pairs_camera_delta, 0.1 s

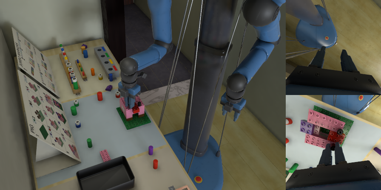R -62 44 1372, -1 75 66, 80 40 -44, 14. L 403 92 1323, 12 64 76, 75 45 -49, 46. Base. Camera 1056, 0 -75 -67

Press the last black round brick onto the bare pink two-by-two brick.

R: position x=+0 y=+8 z=+7 rotation rx=+0.1 ry=+0.1 rz=-0.1 grip=-14 | L: position x=-1 y=+1 z=+0 rotation rx=+0.0 ry=+0.0 rz=+0.0 | base forward=+0 left=+0 turn_left=+0.0
